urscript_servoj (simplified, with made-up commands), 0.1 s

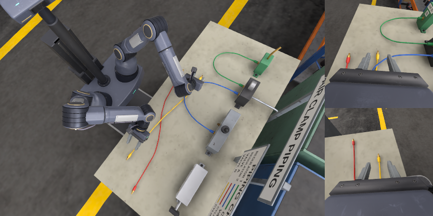R joints -13 40 14 102 118 -94 151, 430 -220 95, -3 -74 -67, -100 5 0, 49. L joints -7 42 3 90 110 -85 134, 509 317 96, -2 77 -64, 100 3 0, 49. Torso joints 473. Base. Camera 715 -175 1062, -27 21 -94, 81 58 -10
right: servoj([-0.2322, 0.7042, 0.2406, 1.7804, 2.0571, -1.6351, 2.6290])
right: rq_move(142)
left: servoj([-0.1291, 0.7295, 0.0490, 1.5747, 1.9230, -1.4917, 2.3404])
left: rq_move(142)
set_torso([0.473])
set_base([0.000, 0.000, 0.0000])

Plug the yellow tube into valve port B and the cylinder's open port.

right: servoj([-0.2343, 0.7060, 0.2408, 1.7788, 2.0577, -1.6376, 2.6302])
left: servoj([-0.1270, 0.7286, 0.0489, 1.5752, 1.9228, -1.4894, 2.3392])
set_base([0.000, -0.012, -0.0004])
